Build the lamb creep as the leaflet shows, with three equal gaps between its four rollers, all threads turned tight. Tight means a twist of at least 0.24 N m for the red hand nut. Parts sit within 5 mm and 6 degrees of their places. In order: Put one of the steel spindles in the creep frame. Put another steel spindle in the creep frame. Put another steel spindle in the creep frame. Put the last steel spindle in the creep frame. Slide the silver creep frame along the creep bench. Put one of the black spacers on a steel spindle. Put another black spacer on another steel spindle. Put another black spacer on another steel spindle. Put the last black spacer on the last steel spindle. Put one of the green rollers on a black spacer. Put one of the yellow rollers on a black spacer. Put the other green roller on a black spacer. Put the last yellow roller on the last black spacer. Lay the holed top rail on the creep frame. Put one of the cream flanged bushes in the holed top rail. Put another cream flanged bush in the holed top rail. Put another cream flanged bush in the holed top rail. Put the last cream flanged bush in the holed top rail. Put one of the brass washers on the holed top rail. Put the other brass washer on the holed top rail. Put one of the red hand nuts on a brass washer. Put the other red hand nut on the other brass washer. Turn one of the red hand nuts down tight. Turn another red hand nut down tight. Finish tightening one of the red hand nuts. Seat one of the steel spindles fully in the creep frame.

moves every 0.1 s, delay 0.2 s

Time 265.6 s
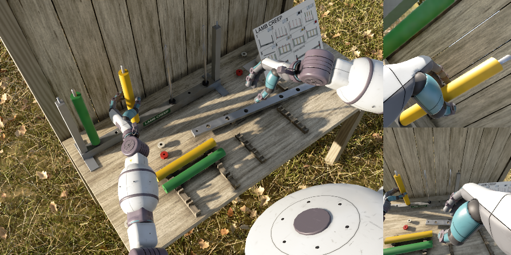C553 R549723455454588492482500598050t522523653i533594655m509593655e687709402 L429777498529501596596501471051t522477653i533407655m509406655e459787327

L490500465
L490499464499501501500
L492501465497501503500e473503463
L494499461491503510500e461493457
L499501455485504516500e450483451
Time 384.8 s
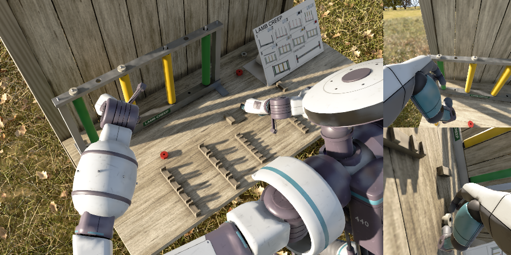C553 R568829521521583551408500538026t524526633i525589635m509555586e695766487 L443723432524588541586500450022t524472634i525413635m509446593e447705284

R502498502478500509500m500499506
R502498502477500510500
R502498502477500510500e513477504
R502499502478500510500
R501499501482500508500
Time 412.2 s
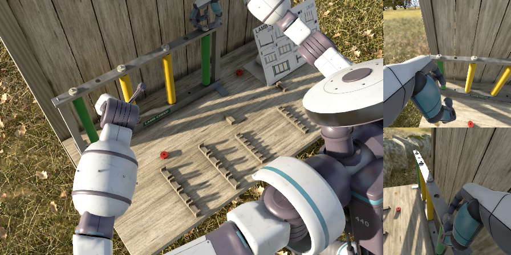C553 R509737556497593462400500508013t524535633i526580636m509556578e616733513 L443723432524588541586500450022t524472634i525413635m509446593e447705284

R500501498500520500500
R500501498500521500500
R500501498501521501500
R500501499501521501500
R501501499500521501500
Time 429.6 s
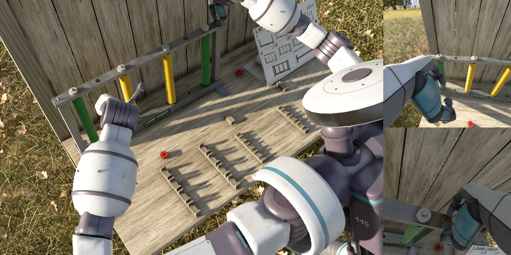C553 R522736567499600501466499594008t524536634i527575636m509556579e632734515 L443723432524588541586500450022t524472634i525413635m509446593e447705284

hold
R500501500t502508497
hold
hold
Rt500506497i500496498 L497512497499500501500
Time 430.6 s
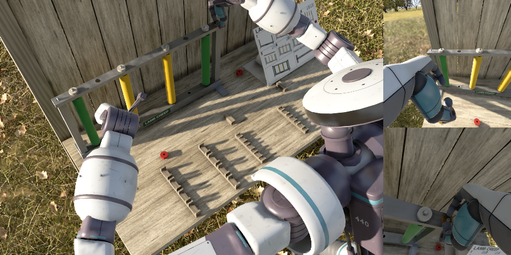C553 R522737566499600501466499594009t525536634i527575636m509556579e632735515 L438739429521591535587499451022t524472634i525413635m509446593e448706281

R500495500t499494500i499508500m500498509 L485557486493498504500
R500490500t499493501i498510500m500499510 L485557487493498504500
R500486500t499496500m500500508 L484558487492498505500
R500483500m500501505e498488502 L484558487492498505500
R503479499t500501499m500500504 L484558487492498504500
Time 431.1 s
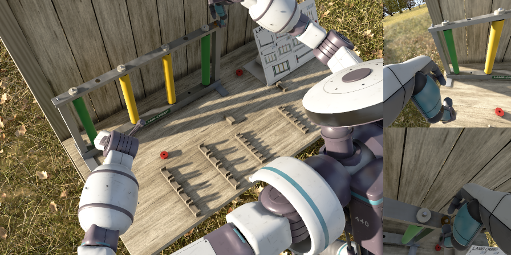C553 R522733566499600501466499594021t524529634i525586636m509554590e631733515 L429772420512597521589499454022t524472634i525413635m509446593e449709280

R510477495499500502500 L484557487493499504500
R528483487498502506500 L485558486492499505500
R545490480498503509500 L485557487492498505500
R556496476497504510500e560518494 L486557487492498505500e493513514
R557498475496504511500e563517491 L487555490493498504500
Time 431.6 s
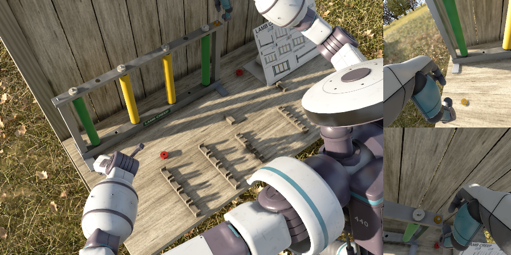C553 R531725562492600499468498595020t524530633i525587636m509554593e641732516 L421799414506599509590499456022t524472634i525413635m509446593e447715284

R556500475496504511500e564516487 L491547497495499504500
R555500474496504511500e565514483 L497539504496499502500
R556500474496504510500 L502525509
R556500474496504510500 L504514510
R556500475496504511500 L504506507500500501500
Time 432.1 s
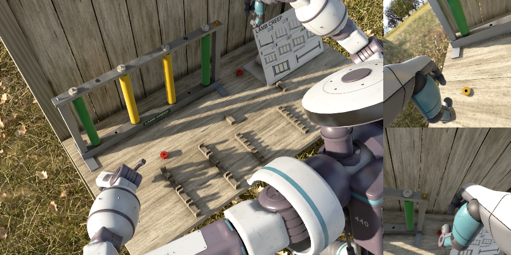C553 R562724548471596496476497597020t524530633i525587636m509554593e675740509 L417822413501600501591499458022t524472634i525413635m509446593e444723293

R554500476496504511500
R546500478496503509500
R537500482496502507500
R526500487497501505500
R518501492498501503500e531484480
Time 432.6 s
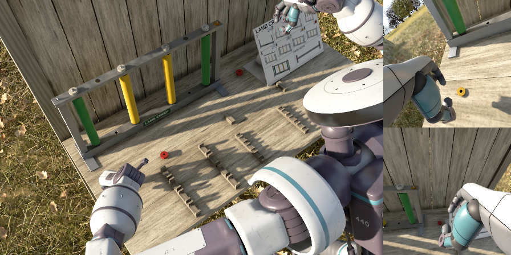C553 R586724537455589493482499598020t524530633i525587636m509554593e709738492 L418823414501600501591500458022t524472634i525413635m509446593e443725295

R509501496
hold
L500500500
hold
hold
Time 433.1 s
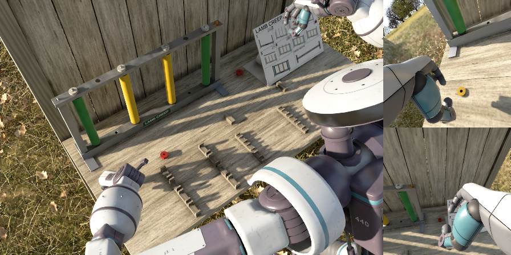C553 R589724535453588492483500599020t524530633i525587636m509554593e717733487 L418823414501600501591500458022t524472634i525413635m509446593e443725295

hold
L503505506
L506511512
L509516516
L507517514
L506515510
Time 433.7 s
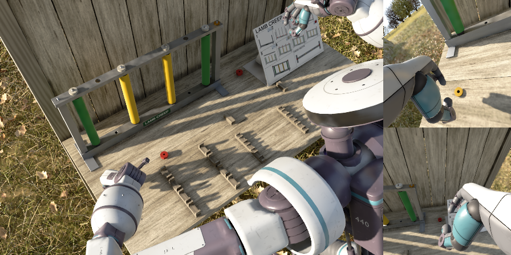C553 R589724535453588492483500599020t524530633i525587636m509554593e717733487 L420827418501600500591500458022t524472634i525413635m509446593e442728299

L503511505
L501506502
L500502500
hold
Li500499500
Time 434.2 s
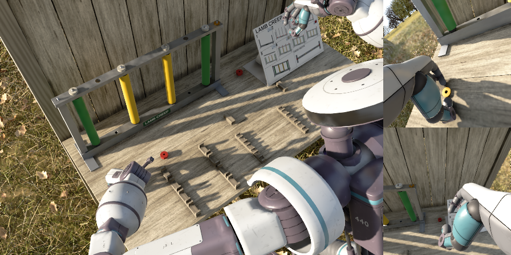C553 R589724535453588492483500599020t524530633i525587636m509554593e717733487 L421832421501600501591500458022t524472634i525413635m509446593e442731303

Lt500499500i500501500
Lt500495500i500505500
hold
Li500505501
Lt500498500i500505501
Li500505500
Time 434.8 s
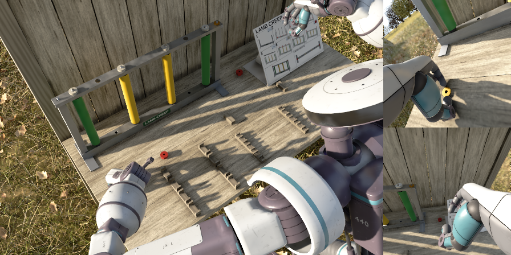C553 R589724535453588492483500599020t524530633i525587636m509554593e717733487 L421832421500600501591500458015t524467634i526418635m509446593e442731303

L500501500t500498500i501505500
Lt500497500i501505500
Lt500496500i501505500
Li500505500
Lt500501499i500501500
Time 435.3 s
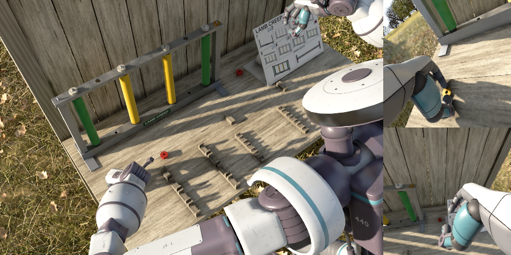C553 R589724535453588492483500599020t524530633i525587636m509554593e717733487 L421832421501600501591500458008t524464634i527425635m509446593e442731303

Lt500498498i500503498m500500499
Lt501496498i501504498m500501496
Li501504498
Lt501494498i501506498m500500496
Lt500493497i501507497m500500496
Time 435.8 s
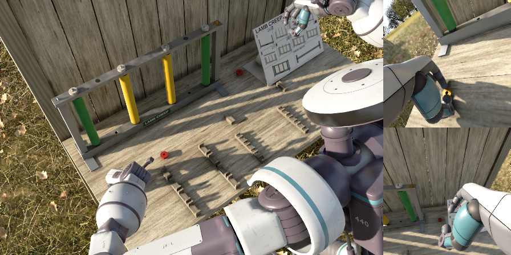C553 R589724535453588492483500599020t524530633i525587636m509554593e717733487 L421832421501600501591500458008t524464633i527426635m509446590e442731303

Lm500500496
L500498500m500500496
L500488500
L498474501m500500496
L494457504500498500500
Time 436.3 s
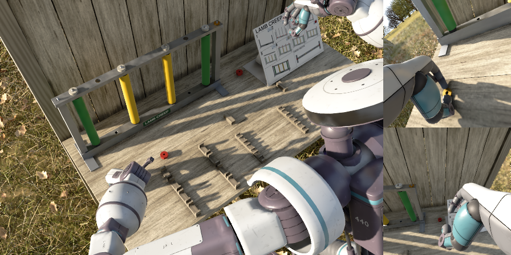C553 R589724535453588492483500599020t524530633i525587636m509554593e717733487 L421829421500600501591500458008t524464633i527426635m509446584e442731302

L490446508500496500500
L484442513500494500500m500499498e496484505
L479444516499493500500
L475445519499492500500
L474447520500491500500m500499499
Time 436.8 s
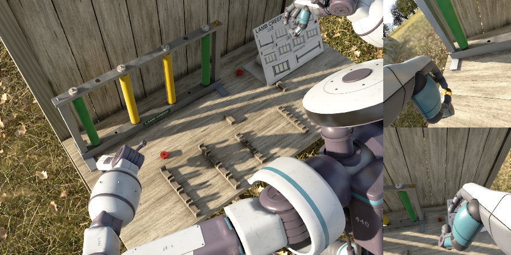C553 R589724535453588492483500599020t524530633i525587636m509554593e717733487 L414801427500600501594500466008t524464633i527426635m509445580e441723302

L473446520500491500500
L474447520500491500500e493492525
L474447520500491500500e493490528
L474447520499491501500e493490530
L474447520499492501500e494491531
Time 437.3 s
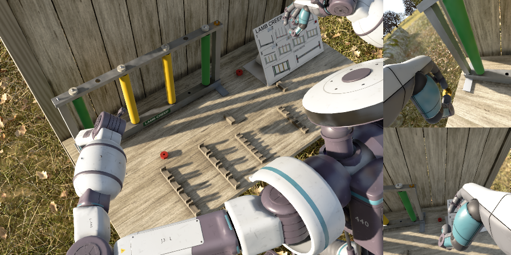C553 R589724535453588492483500599020t524530633i525587636m509554593e717733487 L401776436501600501598499481009t524464633i527426635m509444579e437720313

L474447520500492501500e495491532
L473446519500491500500e496488534
L474448519500491500500e496485538
L474447520500491501500e497481541
L475449520499491501500
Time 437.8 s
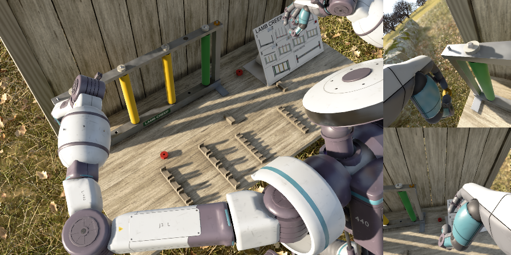C553 R589724535453588492483500599020t524530633i525587636m509554593e717733487 L388748445501600501600499496009t524464633i527426635m509444579e434714331

L478455517500492501500
L482468513500494501500
L488488508
L494504504500498501500
hold
